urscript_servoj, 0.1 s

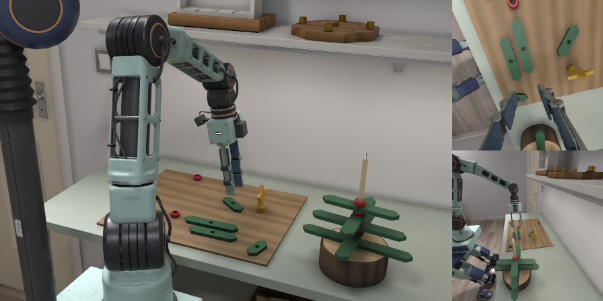R joints -29 15 -30 106 -3 61 90, 470 -17 159, 1 -17 -99, 100 3 0, 44. Torso joints 316. Base. Camera -661 -467 746, 85 36 -38, 39 -92 2
servoj([-0.5110, 0.2604, -0.5185, 1.8426, -0.0437, 1.0664, 1.5737])
rq_move(174)
set_torso([0.316])
set_base([0.000, 0.000, 0.0000])

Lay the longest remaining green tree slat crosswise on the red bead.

servoj([-0.5150, 0.2970, -0.4677, 1.8481, 0.0605, 1.0290, 1.5703])
